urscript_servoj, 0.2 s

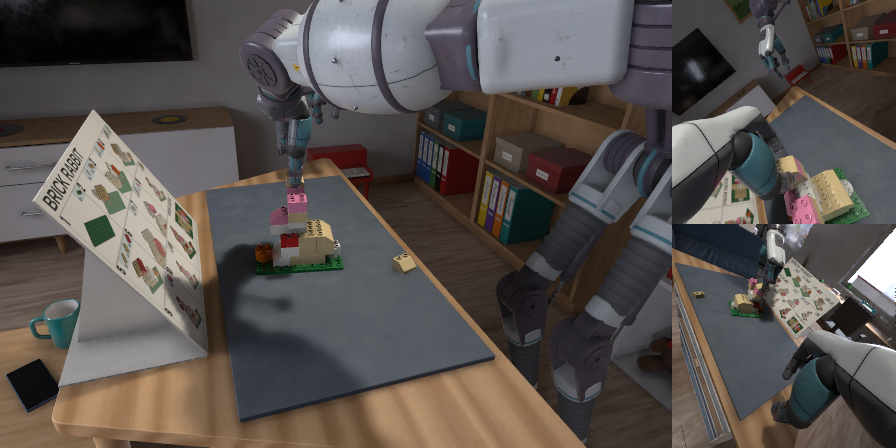R joints 110 96 -109 124 81 -35 -4, 509 -437 179, 0 0 -100, 85 52 0, 25, tips 21 27 153, 22 89 155, 9 54 92. L joints 99 27 -91 88 107 -54 -49, 686 -85 174, 0 -3 -100, 17 99 -3, 13, tips 21 -35 153, 23 -80 155, 9 -56 78. Torso joints 486. Camera 864 662 471, -29 -84 -47, -95 32 1
servoj([1.9232, 1.6762, -1.9047, 2.1577, 1.4074, -0.6193, -0.0650]) # right
rq_move(202) # right
set_thumb([0.021, 0.027, 0.153]) # right
set_index([0.022, 0.089, 0.155]) # right
set_middle([0.009, 0.054, 0.092]) # right
servoj([1.7301, 0.4791, -1.5838, 1.5390, 1.8661, -0.9420, -0.8591]) # left
rq_move(227) # left
set_thumb([0.021, -0.035, 0.153]) # left
set_index([0.023, -0.080, 0.155]) # left
set_middle([0.009, -0.056, 0.078]) # left
set_torso([0.486])

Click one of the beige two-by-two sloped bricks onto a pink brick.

servoj([1.9246, 1.6753, -1.9030, 2.1577, 1.4076, -0.6212, -0.0639]) # right
rq_move(203) # right
set_middle([0.009, 0.055, 0.092]) # right
servoj([1.7243, 0.4799, -1.5857, 1.5343, 1.8627, -0.9407, -0.8650]) # left
rq_move(255) # left
set_thumb([0.026, -0.062, 0.144]) # left
set_index([0.028, -0.054, 0.145]) # left
set_middle([0.009, -0.055, 0.079]) # left
